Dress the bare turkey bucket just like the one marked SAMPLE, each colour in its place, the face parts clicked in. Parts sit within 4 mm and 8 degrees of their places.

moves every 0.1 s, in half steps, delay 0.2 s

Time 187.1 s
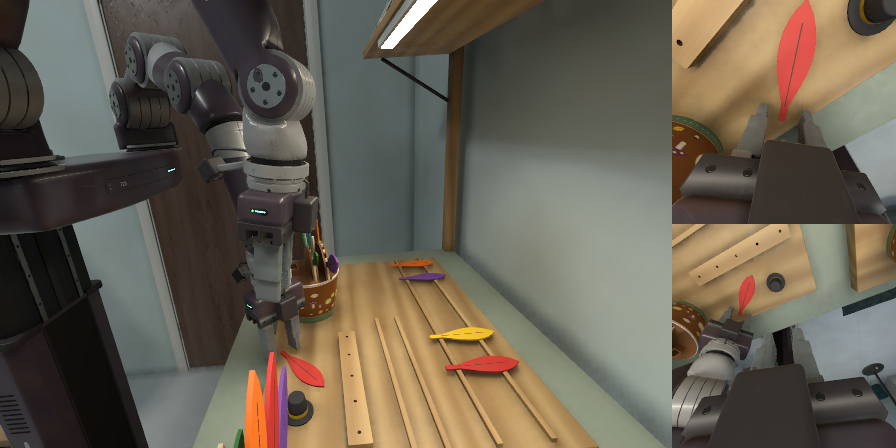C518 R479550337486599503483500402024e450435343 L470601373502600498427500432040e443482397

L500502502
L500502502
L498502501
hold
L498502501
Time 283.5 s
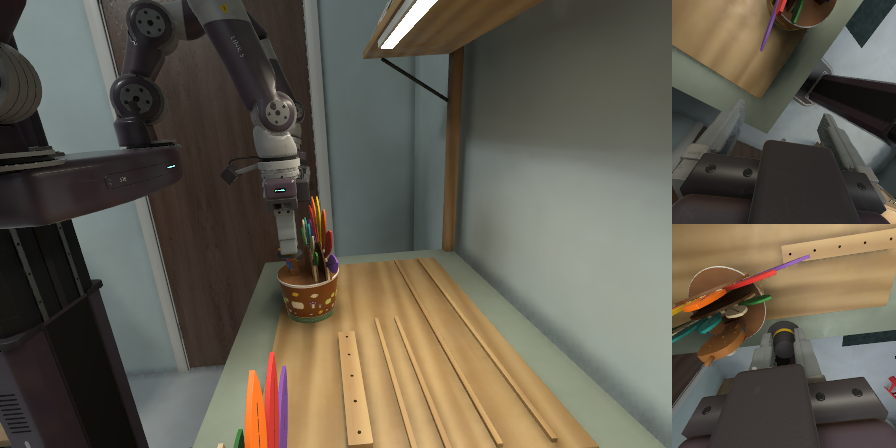C518 R477552386502600500511500401027e444436372 L463547459489594468416474453094e438432465

R482460590502502500500
R485494568502502500500
R493522537
R497522514502502500500
R498508501
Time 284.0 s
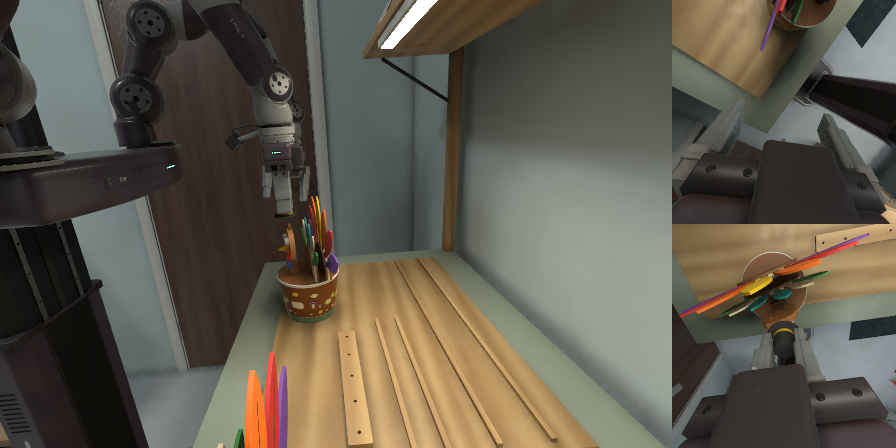C518 R474542407501600499508499400027e436430382 L463547459489594468416474453094e438432465

hold
hold
hold
R502502499502500500500
R505504495
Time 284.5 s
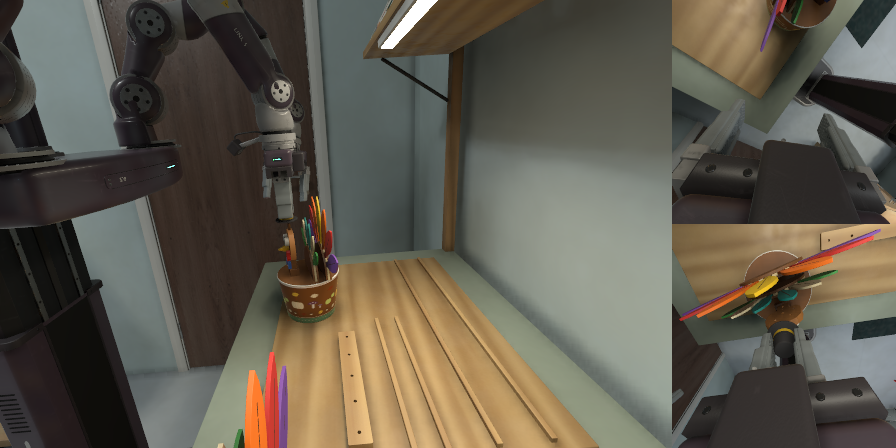C518 R473544408501600500507500400027e437432383 L463547459489594468416474453094e438432465

R503504495
R499504496
R497504497
R496504499
R498504500
